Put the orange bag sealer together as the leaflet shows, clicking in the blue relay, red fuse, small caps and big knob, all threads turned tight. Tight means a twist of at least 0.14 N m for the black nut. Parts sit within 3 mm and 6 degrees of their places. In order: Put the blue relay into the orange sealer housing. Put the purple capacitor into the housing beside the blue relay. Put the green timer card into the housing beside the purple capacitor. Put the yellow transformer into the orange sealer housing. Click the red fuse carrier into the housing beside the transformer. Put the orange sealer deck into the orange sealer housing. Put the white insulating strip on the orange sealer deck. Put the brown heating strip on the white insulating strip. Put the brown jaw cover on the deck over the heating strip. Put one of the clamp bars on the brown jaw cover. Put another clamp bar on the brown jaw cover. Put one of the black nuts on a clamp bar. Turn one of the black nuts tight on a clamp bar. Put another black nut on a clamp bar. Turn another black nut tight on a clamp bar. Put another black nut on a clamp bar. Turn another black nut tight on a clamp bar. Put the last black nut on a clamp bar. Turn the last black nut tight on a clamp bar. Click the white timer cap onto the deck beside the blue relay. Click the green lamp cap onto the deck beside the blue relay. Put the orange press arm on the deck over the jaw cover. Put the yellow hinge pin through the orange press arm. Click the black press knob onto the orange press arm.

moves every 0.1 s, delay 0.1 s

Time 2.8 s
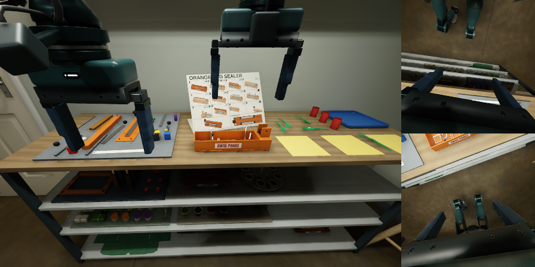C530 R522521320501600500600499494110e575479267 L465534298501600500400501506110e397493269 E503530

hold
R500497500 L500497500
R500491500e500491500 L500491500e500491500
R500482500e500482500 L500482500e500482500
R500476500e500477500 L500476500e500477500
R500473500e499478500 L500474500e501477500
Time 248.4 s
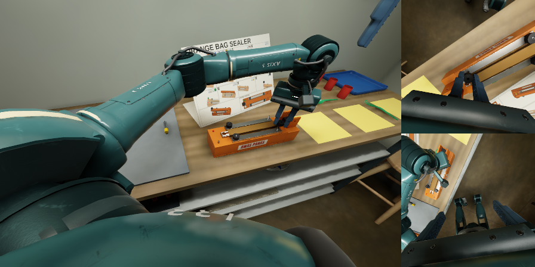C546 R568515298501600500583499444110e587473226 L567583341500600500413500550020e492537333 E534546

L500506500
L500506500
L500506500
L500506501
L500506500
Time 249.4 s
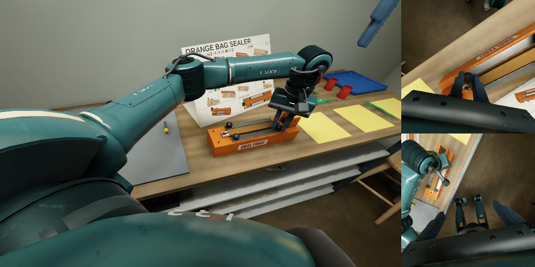C546 R569515298501600500583499444110e587473226 L567588342500600500413500550020e492540333 E534546

hold
hold
hold
hold
hold
L500500500500509501505
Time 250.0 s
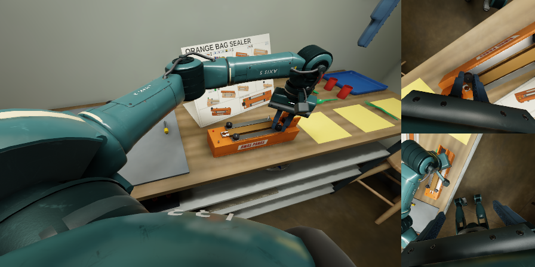C546 R569515298501600500583499444110e587473226 L567588342500600500413500550020e492540333 E534546

L500500500500518501500
L500500500500529500500
L500500500500535500500
L500500500500532500500
L500500500500524500500
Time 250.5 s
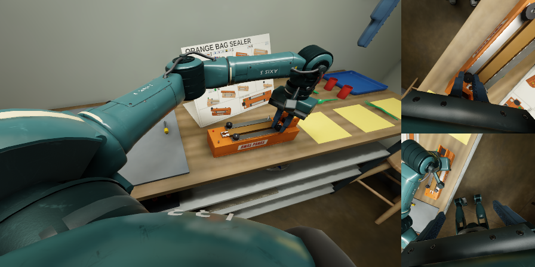C546 R568515298501600500583499444110e587473226 L567588342500600500438500578019e492539333 E534546

L500500500500514500500
hold
hold
L500500500500489500510
L500500500500476500509
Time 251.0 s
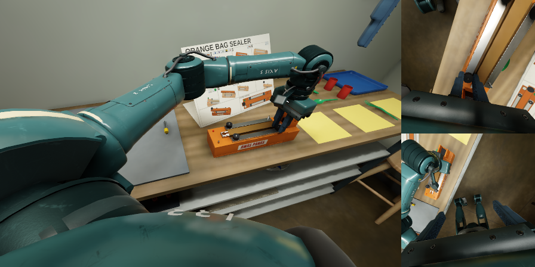C546 R568515298501600500583499444110e587473226 L567588342500600500458500591019e492539333 E534546

L500500500500462500500
L500500500500452500500
L500500500500447500500
L500500500501446500500
L500500500501446500500
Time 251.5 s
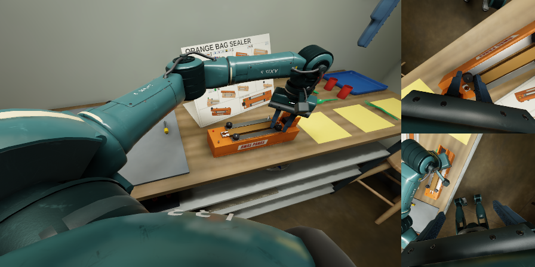C546 R568515298501600500583499444110e587473226 L567588342500600500409500542028e493540333 E534546

L500500500500446499500
L500500500500446499500
L500501500500446500500
L500501500500447500500
L500500500501446500500
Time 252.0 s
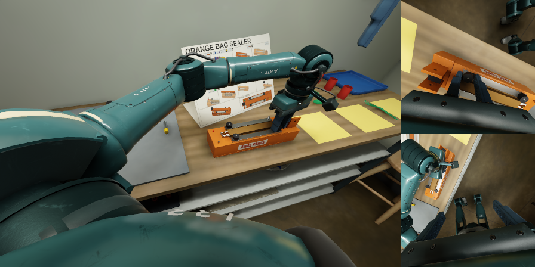C546 R569515298501600500583499444110e587473226 L567588342500600500415500448028e493540333 E534546

L500499500501446500500
L500500500500446499500e500506500
L500500500500446499500
L500500500500446500500
L500500500500446500500
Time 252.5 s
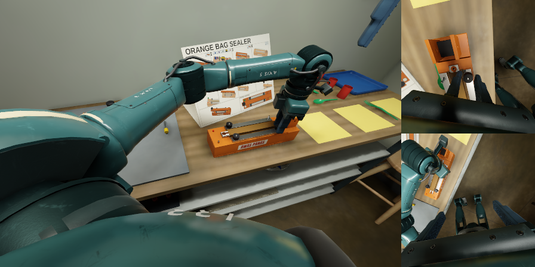C546 R569515298501600500583499444110e587473226 L567588342500600500486500401028e492542333 E534546

L500500500500446500500
L500500500501446500500
L500500500501446500500
L500500500500446500500
L500500500500446500500
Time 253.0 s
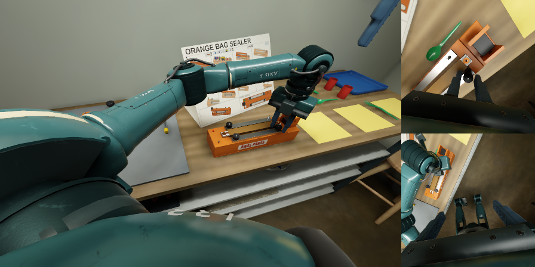C546 R569515298501600500583499444110e587473226 L567588342500600500581500441028e493543332 E534546

L500500500500446500500
L500500500500446500500
L500500500500446500500
L500500500501446500500e501507498
L500500500501446500500
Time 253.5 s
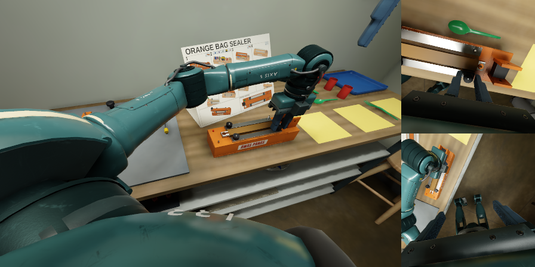C546 R568515298501600500583499444110e587473226 L567588342500600500594500535028e493545332 E534546

L501500499500448499500
L501500500500457499500
L500500500500471500487
L500500500500494500500
L500500500500516500500
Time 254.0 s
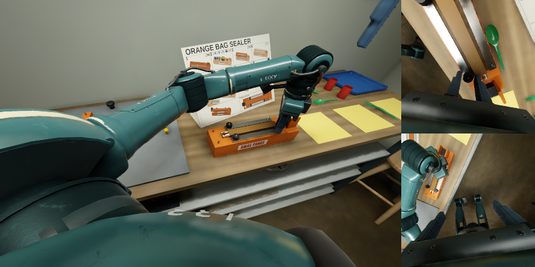C546 R568515298501600500583499444110e587473226 L567588342500600500542500591028e494548331 E534546

L500500500500536500500
L500500500500548501500
L500500500500553501500
L500500500500554500500
L500500500500554500500
